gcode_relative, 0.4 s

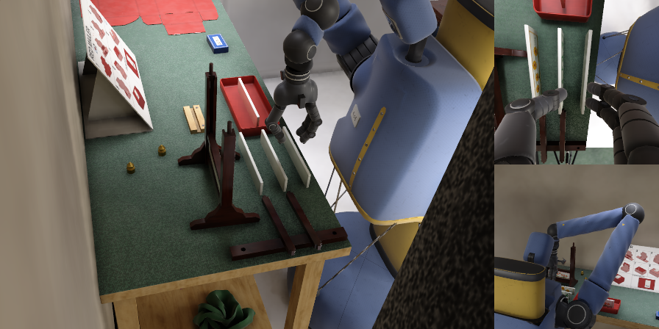R 392 59 117, -5 0 -100, -100 -3 5, 34, tips 0 -29 177, 15 28 178, -15 27 178. Base. Camera 830 1099 1010, -22 -71 -67, -97 24 6

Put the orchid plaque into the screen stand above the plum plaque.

G91 G1 X-22.5 Y-15.7 Z-32.0 A-0.1 B0.1 C0.5 S33.2
